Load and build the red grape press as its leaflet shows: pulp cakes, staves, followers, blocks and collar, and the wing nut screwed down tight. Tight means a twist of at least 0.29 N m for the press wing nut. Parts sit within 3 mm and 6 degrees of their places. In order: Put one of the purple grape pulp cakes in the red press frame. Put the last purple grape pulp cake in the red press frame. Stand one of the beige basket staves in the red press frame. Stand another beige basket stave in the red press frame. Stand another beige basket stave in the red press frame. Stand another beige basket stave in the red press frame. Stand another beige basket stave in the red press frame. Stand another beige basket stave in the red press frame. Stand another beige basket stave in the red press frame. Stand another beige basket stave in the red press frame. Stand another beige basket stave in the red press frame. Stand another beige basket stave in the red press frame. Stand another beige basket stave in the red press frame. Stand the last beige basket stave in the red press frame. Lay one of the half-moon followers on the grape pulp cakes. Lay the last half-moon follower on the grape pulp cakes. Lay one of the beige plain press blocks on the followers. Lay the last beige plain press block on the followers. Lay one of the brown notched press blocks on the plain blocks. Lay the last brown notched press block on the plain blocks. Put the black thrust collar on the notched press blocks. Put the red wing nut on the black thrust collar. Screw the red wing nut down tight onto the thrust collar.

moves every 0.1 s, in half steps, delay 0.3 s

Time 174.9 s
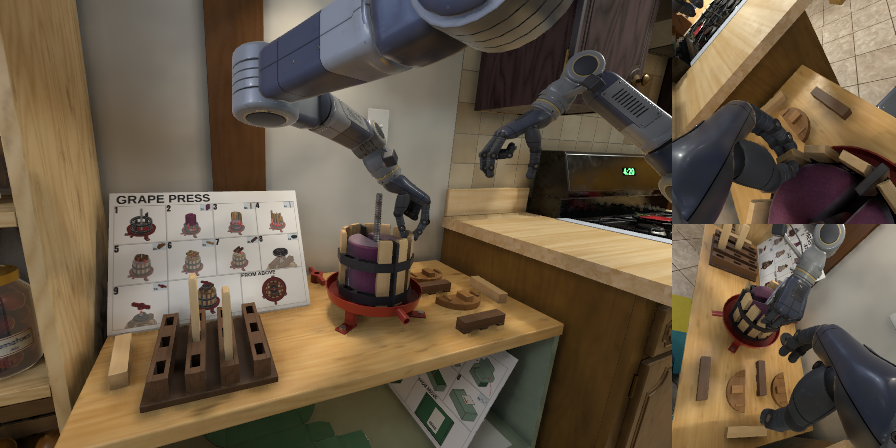C514 R598509430500600500401500513069t515504624i524589626m506588625r490540566l479539559e672508399 L545546429499600497401499487007t515466624i524444626m507444625r490457556l478458551e476479368

Lt500501500i500499500m500499500
Lt500502500i500498500m500498500
Lt500503500i500497500m500497500
L500496497t500504500i500496500m500496500e502490506
L499476496t500508500i500490500m500491500r500502504l500501504
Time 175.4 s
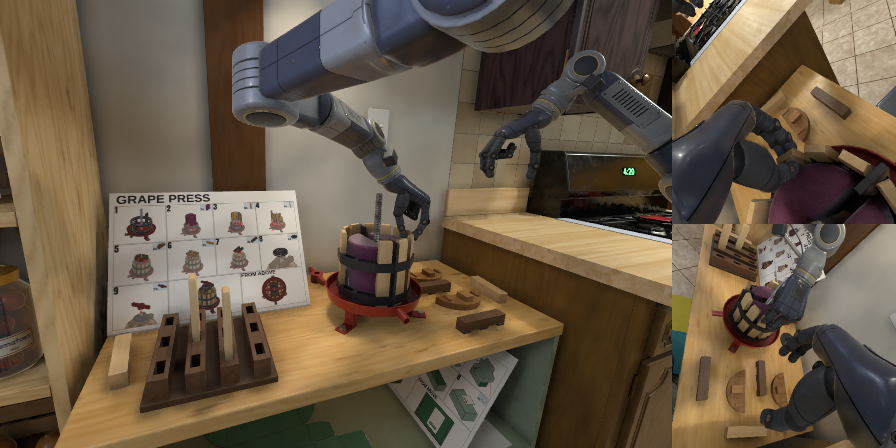C514 R598509430500600500401500513069t515504624i524589626m506588625r490540566l479539559e672508399 L545546429499600497401499487010t516468625i524443626m507443625r490457556l478458551e476479368

L497454490t500504500i500492500l500501503
L478456461500498500500r500502507l501502506
L458470431500494500500l500500503e447480435
L446482410500492500500r500500503l500499503e440480417
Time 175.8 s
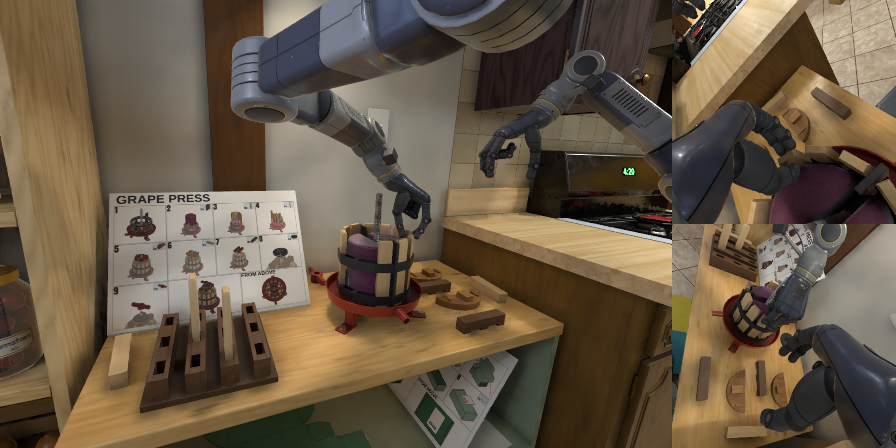C514 R598509430500600500401500513069t515504624i524589626m506588625r490540566l479539559e672508399 L545542429499600497401499487022t515473625i524436626m507436625r490458557l478459552e475476368

L443488402500494500500r500500502l500500502e444484406
L443492402500494500500m499500500r500500502e449492394
L442490405500494500500r500500502e458488389
L437494407500494500500r500500502l501500501e467492382
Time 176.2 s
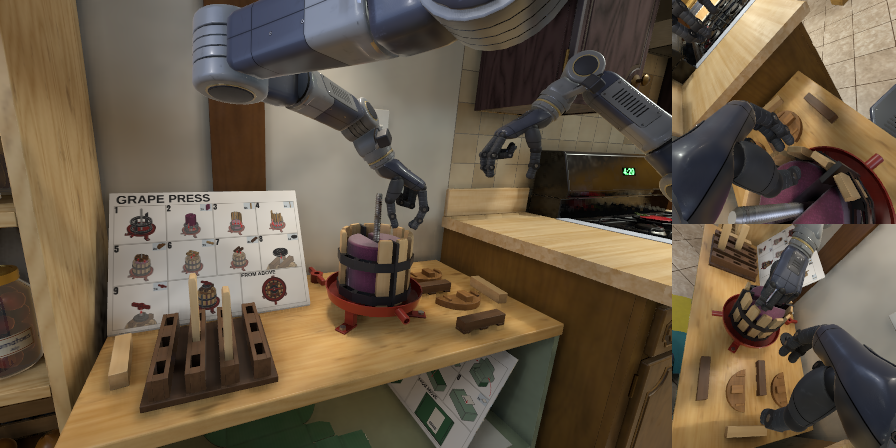C514 R597509429500600500401500513069t515504624i524589626m506588625r490540566l479539559e672508399 L536537414499600498401499483026t515474625i524433626m507433625r490459563l478459557e462472351

L430496412500492500500l501500501e480494382
L424500420499492498500r500501501e491500383
L416504427499494498500l500501501e501500385
L410508434500494500500e510502393
